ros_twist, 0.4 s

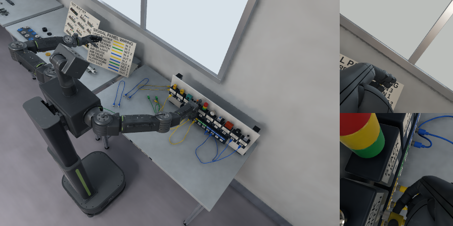R 692 -364 143, 49 61 -62, -2 -71 -71, 3, tips 14 26 91, 16 46 93, 5 37 53, -8 36 47, -19 35 42. L 506 402 386, 55 -79 -26, -82 -57 0, 81, tips 13 10 103, 18 -89 104, 3 -90 105, -11 -90 102, -24 -88 86. Base. Camera -239 -775 1390, 51 32 -79, 66 -74 13

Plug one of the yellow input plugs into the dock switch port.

right_twist: {linear: {x: 0.017, y: 0.001, z: 0.002}, angular: {x: 0.00, y: 0.00, z: 0.00}}
right_gripper: {position: 0.000}
right_thumb: {thumb_x: 0.000, thumb_y: 0.000, thumb_z: 0.000}
right_index: {index_x: 0.000, index_y: 0.000, index_z: 0.000}
right_middle: {middle_x: 0.000, middle_y: 0.000, middle_z: 0.000}
right_ring: {ring_x: 0.000, ring_y: 0.000, ring_z: 0.000}
right_little: {little_x: 0.000, little_y: 0.000, little_z: 0.000}
left_twist: {linear: {x: 0.000, y: 0.000, z: 0.000}, angular: {x: 0.00, y: 0.00, z: 0.00}}
left_gripper: {position: 0.081}
left_thumb: {thumb_x: 0.000, thumb_y: 0.000, thumb_z: 0.000}
left_index: {index_x: 0.000, index_y: 0.000, index_z: 0.000}
left_middle: {middle_x: 0.000, middle_y: 0.000, middle_z: 0.000}
left_ring: {ring_x: 0.000, ring_y: 0.000, ring_z: 0.000}
left_little: {little_x: 0.000, little_y: 0.000, little_z: 0.000}
cmd_vel: {linear: {x: 0.000, y: 0.000}, angular: {z: 0.000}}
